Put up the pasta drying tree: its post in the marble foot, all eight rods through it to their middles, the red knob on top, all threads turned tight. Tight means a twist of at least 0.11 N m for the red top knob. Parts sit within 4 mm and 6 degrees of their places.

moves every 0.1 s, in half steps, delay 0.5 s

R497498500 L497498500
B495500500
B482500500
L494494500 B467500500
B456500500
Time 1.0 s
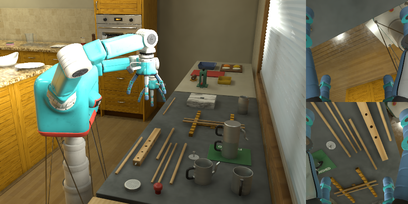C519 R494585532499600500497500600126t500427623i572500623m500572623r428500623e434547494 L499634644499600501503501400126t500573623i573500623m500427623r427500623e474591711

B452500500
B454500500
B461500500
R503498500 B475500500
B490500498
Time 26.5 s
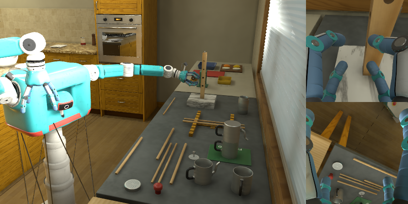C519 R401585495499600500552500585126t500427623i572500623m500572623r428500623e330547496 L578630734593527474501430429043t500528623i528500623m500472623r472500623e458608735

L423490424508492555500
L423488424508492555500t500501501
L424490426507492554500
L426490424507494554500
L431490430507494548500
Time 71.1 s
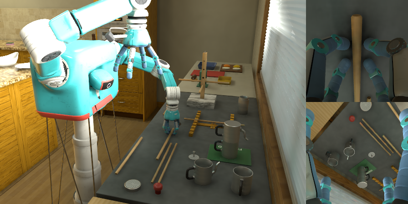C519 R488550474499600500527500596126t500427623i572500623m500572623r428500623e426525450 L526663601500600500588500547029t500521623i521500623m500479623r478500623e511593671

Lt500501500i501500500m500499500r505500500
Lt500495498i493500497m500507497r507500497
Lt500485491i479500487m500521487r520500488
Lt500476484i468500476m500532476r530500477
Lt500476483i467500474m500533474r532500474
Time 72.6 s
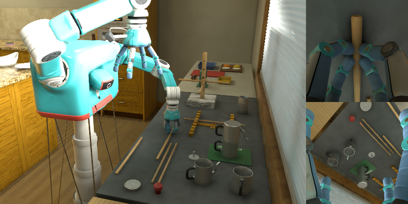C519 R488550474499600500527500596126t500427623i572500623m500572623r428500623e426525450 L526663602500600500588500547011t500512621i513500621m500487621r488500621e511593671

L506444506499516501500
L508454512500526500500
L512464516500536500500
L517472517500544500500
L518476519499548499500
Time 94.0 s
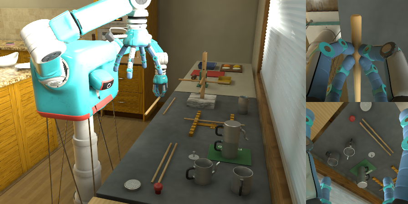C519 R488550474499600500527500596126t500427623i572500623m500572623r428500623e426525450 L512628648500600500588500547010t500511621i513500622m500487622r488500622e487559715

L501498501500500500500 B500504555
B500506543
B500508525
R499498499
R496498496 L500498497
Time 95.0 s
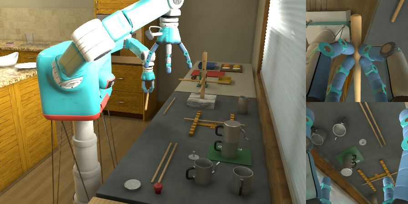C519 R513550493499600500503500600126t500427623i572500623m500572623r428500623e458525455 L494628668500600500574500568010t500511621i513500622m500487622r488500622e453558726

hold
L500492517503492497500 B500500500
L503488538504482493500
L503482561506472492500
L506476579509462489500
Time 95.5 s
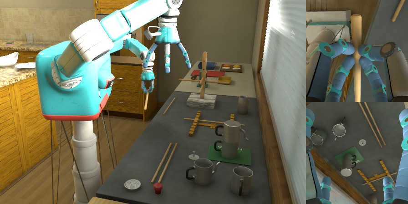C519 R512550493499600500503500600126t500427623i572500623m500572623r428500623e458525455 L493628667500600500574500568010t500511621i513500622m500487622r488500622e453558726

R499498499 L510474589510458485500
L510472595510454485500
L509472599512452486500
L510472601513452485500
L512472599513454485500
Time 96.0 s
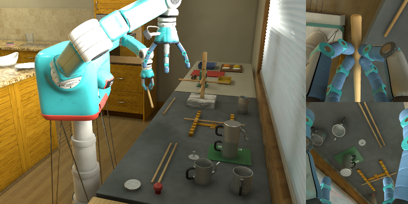C519 R512550493499600500502500600126t500427623i572500623m500572623r428500623e458525455 L494625678505600504561494579010t500511621i513500622m500487622r488500622e446554728

L510472598512454483500
L510472598512452483500
L510472598512452486500
L512472597512454486500
L512474594512456486500
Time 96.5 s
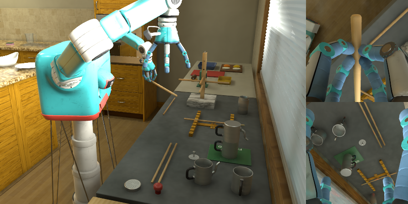C519 R512550493499600500502500600126t500427623i572500623m500572623r428500623e458525455 L497618705513597520519478596010t500511621i513500622m500487622r488500622e432541728

L516480578510460488500
L524486557509468489500
L529494533504480493500
L529500514503490497500
L523502503
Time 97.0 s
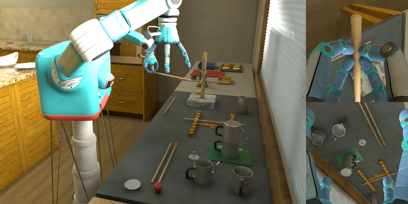C519 R512550493499600500502500600126t500427623i572500623m500572623r428500623e458525454 L501611733514592537472468591010t500511621i513500622m500487622r488500622e426536726

L514502498501500499500t500481488i468499474r531499476
L507498496
L501496499
hold
L497498500
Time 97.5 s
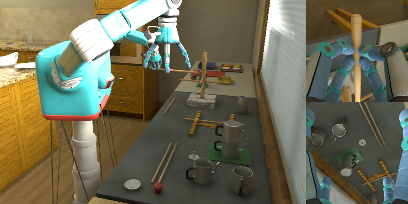C519 R512550493499600500502500600126t500427623i572500623m500572623r428500623e458525454 L508610744511589545452465580010t500511621i513500622m500487622r488500622e432541728

hold
R499498501 L500498500
L506498497
R500498500 L510498496
L511498497
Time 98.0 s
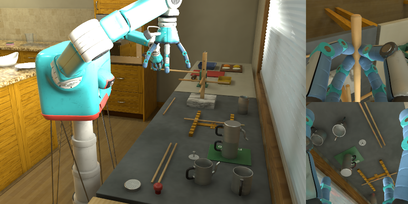C519 R512550493499600500503500600126t500427623i572500623m500572623r428500623e457525454 L510610744511589545452465580010t500511621i513500622m500487622r488500622e434543728

L510498499
L509498497
L509498495
L509498497
L509498497
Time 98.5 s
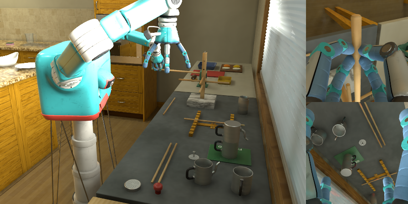C519 R512550493499600500503500600126t500427623i572500623m500572623r428500623e458525455 L511610743511589545452465580010t500511621i513500622m500487622r488500622e435544728

L509498497
L509496497
L509496497
L506498497
hold
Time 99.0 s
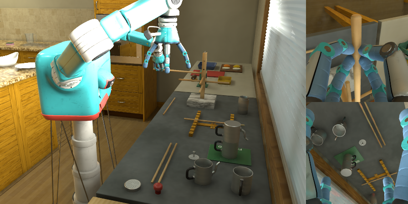C519 R512550493499600500503500600126t500427623i572500623m500572623r428500623e458525455 L514610742511589545452465580010t500511621i513500622m500487622r488500622e437546728

hold
L504496499
L513496496t500486492i474499481m501527481r525499483
L524496491t500490495i478499486m501522486r520499488e524510496
L536496488t500493497i482499489m501518489r516499491e536514494
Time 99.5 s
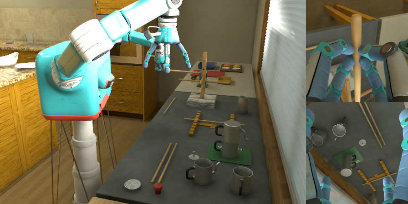C519 R512550493499600500503500600126t500427623i572500623m500572623r428500623e458525455 L517610742511589545452465580010t500511621i513500622m500487622r488500622e440548728

L549496484t500494498i485499492m501515492r513499493
L557498482t500495498i487499493m501513493r511499494
L561498480t500496498i489499494m501511494r510499495
L563498482t500497498i490499494r509499495
L561498480i491499495m501510495r508499496
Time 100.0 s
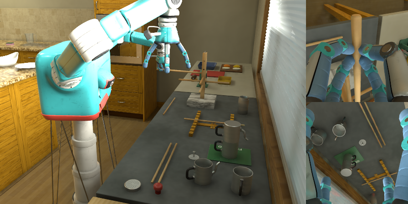C519 R512550493499600500503500600126t500427623i572500623m500572623r428500623e458525455 L521610740511589545452465580011t500512622i513500622m500487622r488500622e443550728

L561498480t500497499i491499496m501509496r507499497
L561498480i492499496m500508496r507499497
L560498482t500497499i492499496r507499497
L553498483i492499496r507499497
L543498487i493499496m500507496r507499497
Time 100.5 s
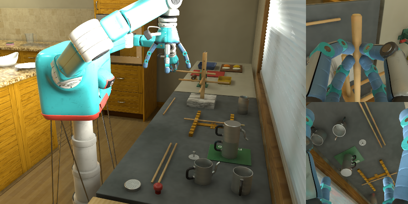C519 R512550493499600500503500600126t500427623i572500623m500572623r428500623e458525454 L537610735511589545452465580013t500513622i513500622m500487622r487500622e458558724

L530496491r507499497
L519496493r507499497
hold
L500498500
hold
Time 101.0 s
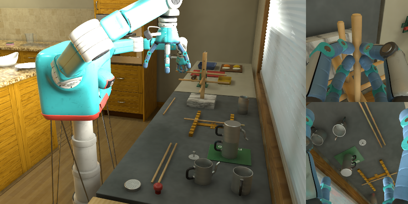C519 R512550493499600500503500600126t500427623i572500623m500572623r428500623e458525454 L554611730511589545452465580013t500513623i513500622m500487622r487500623e474563714

hold
Lt500499500i497500499m500503499r503500499
Lt500499500i499500500m500500501r501500500
Lt500502500i502500500m500498500r498500500
Lt500503500i503500500m500497500r497500500
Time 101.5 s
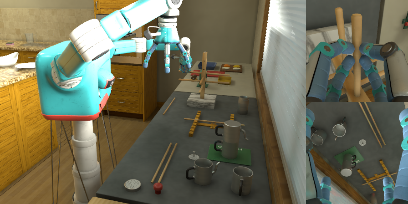C519 R512550493499600500503500600126t500427623i572500623m500572623r428500623e458525455 L557610729511589545452465581013t500513623i514500622m500487622r487500623e479564710

Lt500505500i504500500m500496500r495500500
Lt500505500
Li503500501m500497500r496500500
Lm500498500
L497490497t500504500i505500501m500495500r495500500
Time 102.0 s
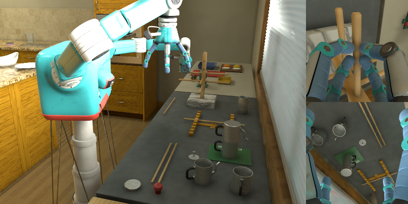C519 R512550493499600500503500600126t500427623i572500623m500572623r428500623e458525455 L557610729511589545452465580015t500514623i514500622m500486623r486500623e479564710

L496480493
L493474481i504500500
L492474469497498500500
L493482455493500501500
L493494438491500503500
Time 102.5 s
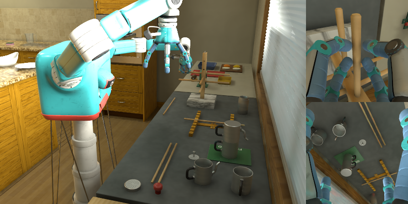C519 R512550493499600500503500600126t500427623i572500623m500572623r428500623e458525455 L557610729511589545452465580025t500520623i519500623m500481623r481500623e479564710

L494512423490500504500
L494528415487500504500
L492538411484500504500
L494540409484500504500
L494540409484500504500
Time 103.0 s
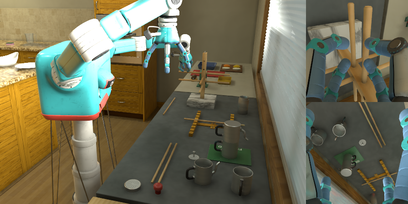C519 R512550493499600500503500600126t500427623i572500623m500572623r428500623e458525455 L556606720511590542452468581032t500523623i523500623m500478623r477500623e478562710

L493540408484500504500
L493540408484498504500
L495540408484498504500
L495540408484500504500
L494540409486500502500
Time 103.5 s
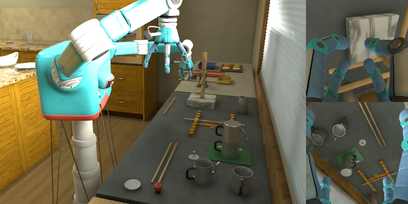C519 R512550493499600500503500600126t500427623i572500623m500572623r428500623e458525455 L555615696507595531453476585032t500523623i523500623m500477623r477500623e482566706

L493540408486500502500
L493540408484500504500
L494542412484500504500
L495544419486500502500
L495542433489500503500
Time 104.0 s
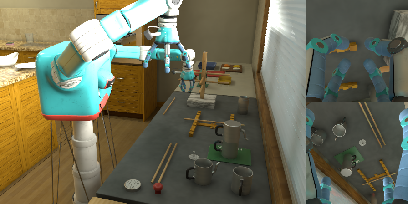C519 R512550493499600500503500600126t500427623i572500623m500572623r428500623e458525455 L553627670503599517453487587032t500523623i523500623m500477623r477500623e488575698

L496540452491500503500
L497534470
L498524486
L497514497499500499500
L499504501
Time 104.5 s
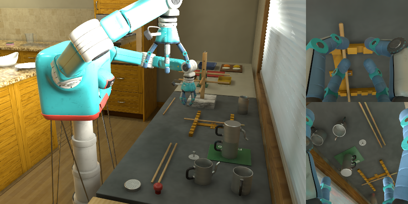C519 R512550493499600500503500600126t500427623i572500623m500572623r428500623e458525455 L552640645500600503453497588032t500523623i523500623m500477623r477500623e492583687

hold
hold
hold
L499508501
L499520501
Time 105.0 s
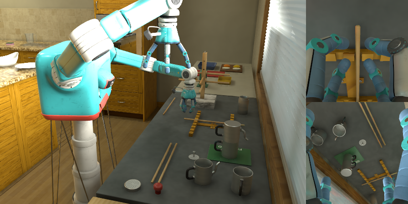C519 R512550493499600500503500600126t500427623i572500623m500572623r428500623e458525455 L551647640499600500453500588032t500523623i523500623m500477623r477500623e493588682

L497530500501500501500
L497534500
L497536500
L499532501
L497520500
L497512500
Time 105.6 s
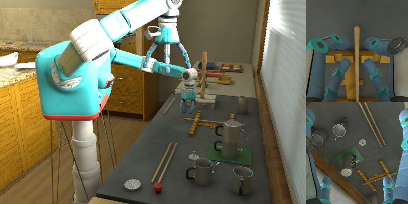C519 R512550493499600500503500600126t500427623i572500623m500572623r428500623e458525455 L551650640500600500453500588032t500523623i523500623m500477623r477500623e492589682

hold
hold
Lt500496500i496500500m500503500r504500500
Lt500495500i495500500m500504500
Lr504500500
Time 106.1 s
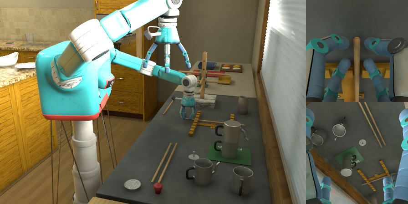C519 R512550493499600500503500600126t500427623i572500623m500572623r428500623e458525455 L551659640499600501453499588032t500523623i523500623m500477623r477500623e492593680

Lt500495500i495500500m500504500r505500500
Lt500495500i495500500m500504500r505500500
Li495500500m500504500r505500500
Lt500495500i495500500m500504500r505500500
Lt500495500i495500500m500504500r505500500
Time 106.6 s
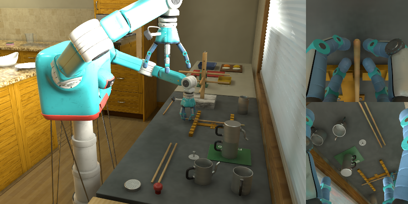C519 R512550493499600500503500600126t500427623i572500623m500572623r428500623e458525455 L551660640499600501453499588026t500519623i520500623m500480623r480500623e492594679

Lt500495500i495500500m500504500r505500500
Lt500501500i500500499m500505500r505500500
Li500500499m500503500r501500500
Lt500495498i493500497m500505498r506500497
Lt500492497i490500496m500507496r509500495
